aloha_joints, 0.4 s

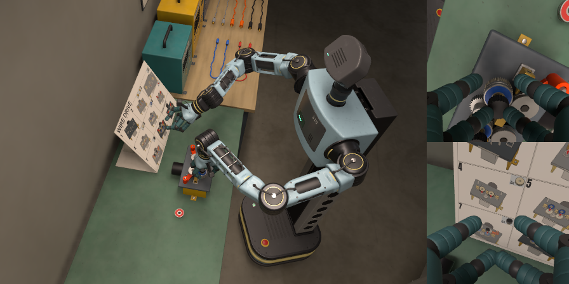R joints 54 49 -61 110 27 -69 149, 610 -203 194, 77 -1 -64, -1 -100 0, 31, tips 19 -23 131, 19 24 131, -19 4 124, -19 -8 127. L joints 75 13 -79 76 74 -93 -114, 508 15 140, 1 -1 -100, 100 8 1, 30, tips 19 23 131, 19 -23 131, -19 -12 128, -19 13 128. Torso joints 773. Base. Camera 680 701 1349, -16 -56 -82, -98 20 6
[1.313, 0.229, -1.372, 1.334, 1.292, -1.627, -1.987, 0.26, 0.019, 0.023, 0.131, 0.019, -0.023, 0.131, -0.019, -0.012, 0.128, -0.019, 0.013, 0.128, 0.948, 0.860, -1.070, 1.914, 0.478, -1.196, 2.607, 0.27, 0.019, -0.023, 0.131, 0.019, 0.024, 0.131, -0.019, 0.004, 0.124, -0.019, -0.008, 0.127, 0.773, 0.000, 0.000, 0.000]

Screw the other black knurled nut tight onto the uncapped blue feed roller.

[1.331, 0.212, -1.419, 1.281, 1.315, -1.588, -2.295, 0.27, 0.019, 0.023, 0.131, 0.019, -0.023, 0.131, -0.019, 0.003, 0.122, -0.019, -0.002, 0.122, 0.953, 0.855, -1.069, 1.902, 0.483, -1.194, 2.599, 0.27, 0.019, -0.023, 0.131, 0.019, 0.023, 0.131, -0.019, -0.001, 0.122, -0.019, 0.004, 0.121, 0.771, 0.000, 0.000, 0.000]
